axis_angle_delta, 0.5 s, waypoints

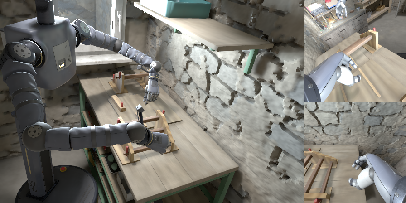R 631 -157 234, -18 52 -84, 94 34 0, 36, tips 15 21 124, 24 73 125, 7 72 125, -10 40 66, -21 39 60. L 469 284 158, -23 -13 -96, -46 89 -1, 13, tips 15 -27 125, 15 -66 125, 6 -43 74, -10 -40 66, -21 -39 60. Base. Camera 731 -939 907, -15 85 -51, 96 24 12

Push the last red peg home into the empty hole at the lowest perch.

right position: 0.0 0.0 0.0; gripper: 3.7; thumb: 0.0 -0.1 0.0; index: 0.0 0.1 0.0; middle: 0.0 0.0 0.0; ring: 0.0 0.0 -0.1; little: 0.0 0.0 0.0
left position: -15.6 6.2 -5.5; rotation: 0.12 -0.19 -0.98 15.5; gripper: 1.3; thumb: 0.0 -0.1 0.0; index: 0.0 0.0 0.0; middle: 0.0 0.0 0.0; ring: 0.0 0.0 -0.1; little: 0.0 0.0 0.0
base: 0.0 0.0 0.0
